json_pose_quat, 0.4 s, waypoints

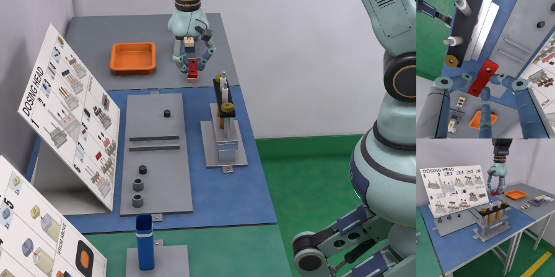R 456 -131 184, -1 -1 -100, 100 -5 -1, 25, tips 0 -26 147, 14 9 146, -16 10 146. Camera 457 1102 811, -3 -82 -56, -100 3 1
{"arm": {"position": [0.456, -0.131, 0.184], "rotation": [0.001, 0.724, 0.689, -0.006], "gripper": 0.025, "thumb": [0.000, -0.026, 0.147], "index": [0.014, 0.009, 0.146], "middle": [-0.016, 0.010, 0.146]}}

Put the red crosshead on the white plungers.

{"arm": {"position": [0.397, -0.079, 0.219], "rotation": [-0.005, 0.705, 0.709, -0.010], "gripper": 0.011, "thumb": [0.000, -0.019, 0.145], "index": [0.014, 0.004, 0.144], "middle": [-0.017, 0.006, 0.145]}}
